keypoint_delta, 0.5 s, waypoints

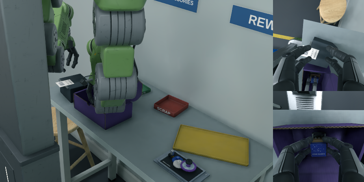R -121 723 1187, 0 100 0, -70 0 72, 24, tips 18 -21 144, 18 18 144, -18 29 146, -18 -30 146. L -293 642 1366, 0 100 0, 61 -1 79, 40, tips 18 28 147, 18 -28 147, -18 -28 147, -18 28 147. Base. Camera 1581, 2 48 87, 100 -5 0

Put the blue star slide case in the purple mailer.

R500500500521500478478500523t500486502i500517503m500507500r500493501 L500500500497501497502500504t500500500i500500500m500500500r500500500 B500500500
